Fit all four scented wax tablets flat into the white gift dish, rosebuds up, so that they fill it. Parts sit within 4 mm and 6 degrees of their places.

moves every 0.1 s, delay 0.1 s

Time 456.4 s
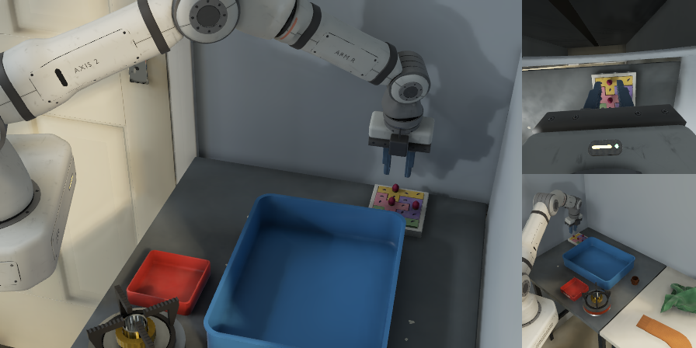C534 R565708550506597522597500475033e478611523

R494471478
R496486483
R498496491
R499499497
hold
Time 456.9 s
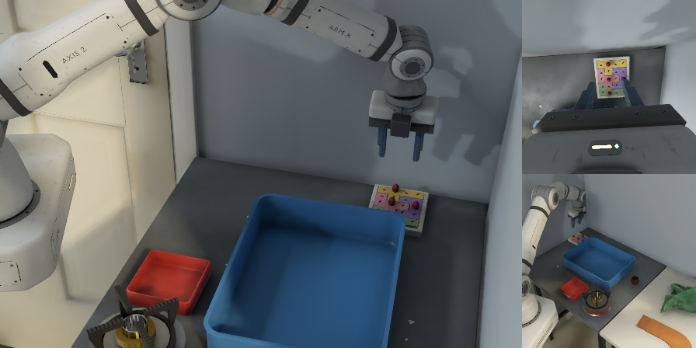C534 R563694541506597522597500475050e474601517

hold
hold
hold
hold
hold
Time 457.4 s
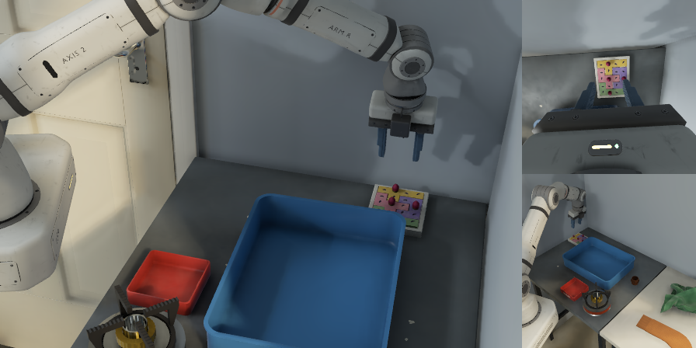C534 R563694541506597522597500475050e474601517

hold
hold
hold
hold
hold
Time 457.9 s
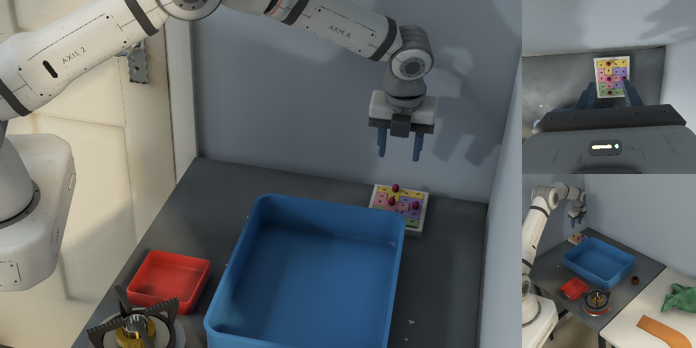C534 R563694541506597522597500475050e474601517

done
